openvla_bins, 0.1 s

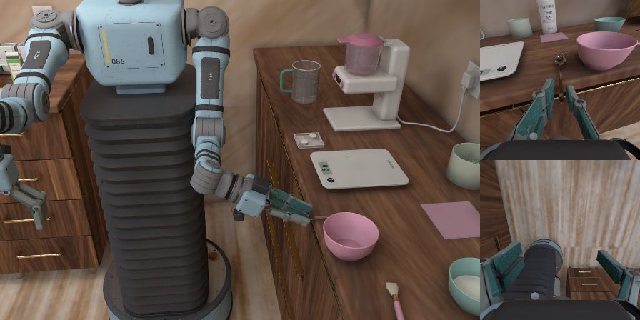R -453 126 850, 1 85 53, -100 5 -7, 120. L 139 125 990, 92 38 12, -13 59 -80, 22. Camera 640, -1 -85 -53

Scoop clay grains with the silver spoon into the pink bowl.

128 128 128 128 128 128 255 128 129 128 128 137 116 47
